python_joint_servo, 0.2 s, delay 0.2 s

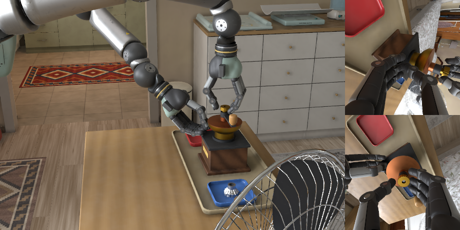R joints 109 31 -125 67 -73 24 168, 656 -329 192, 0 0 -100, 73 -68 0, 30, tips 0 -24 145, 23 22 147, 0 23 147, -23 22 147. L joints 83 -3 -115 75 -15 -23 -73, 621 -267 105, 50 -62 -61, 38 -47 79, 0, tips 0 12 146, 23 -3 146, 0 -1 146, -23 -3 146. Torso joints 825. Base. Camera -12 -1372 663, 40 83 -38, 90 -44 -1
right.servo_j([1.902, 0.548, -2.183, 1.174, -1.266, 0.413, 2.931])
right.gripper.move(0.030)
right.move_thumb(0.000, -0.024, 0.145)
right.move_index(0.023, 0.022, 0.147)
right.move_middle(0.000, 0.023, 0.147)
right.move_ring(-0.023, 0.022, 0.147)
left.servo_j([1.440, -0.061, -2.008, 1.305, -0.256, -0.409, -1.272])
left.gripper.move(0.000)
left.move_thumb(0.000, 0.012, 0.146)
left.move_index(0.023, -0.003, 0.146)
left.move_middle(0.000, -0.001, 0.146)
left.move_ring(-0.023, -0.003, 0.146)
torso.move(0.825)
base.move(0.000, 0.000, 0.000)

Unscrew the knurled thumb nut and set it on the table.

right.servo_j([1.897, 0.540, -2.189, 1.154, -1.265, 0.424, 2.920])
right.gripper.move(0.012)
right.move_thumb(0.000, -0.011, 0.140)
right.move_index(0.023, 0.015, 0.144)
right.move_middle(0.000, 0.015, 0.144)
right.move_ring(-0.023, 0.015, 0.144)
left.servo_j([1.422, -0.076, -2.019, 1.268, -0.246, -0.393, -1.282])
left.move_thumb(0.000, 0.008, 0.143)
left.move_middle(0.000, -0.003, 0.146)
torso.move(0.824)
